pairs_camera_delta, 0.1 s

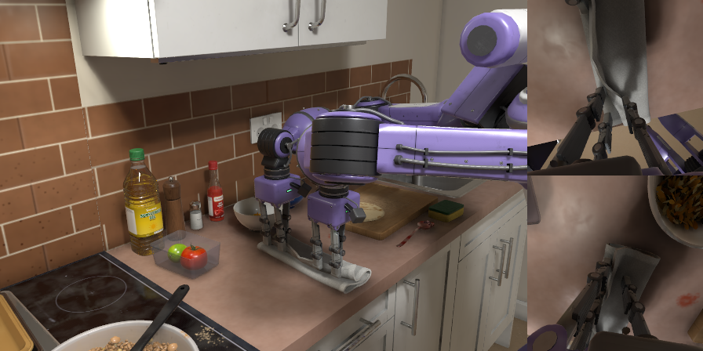R 41 159 1195, 5 96 29, 74 -23 63, 26. L 156 193 1059, 3 95 32, 73 -24 63, 27. Camera 562, -4 -95 -30

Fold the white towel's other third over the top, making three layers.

R: position x=-3 y=-13 z=-2 rotation rx=+0.9 ry=-0.6 rz=+0.2 | L: position x=+1 y=-9 z=-7 rotation rx=-0.9 ry=+0.1 rz=-0.3
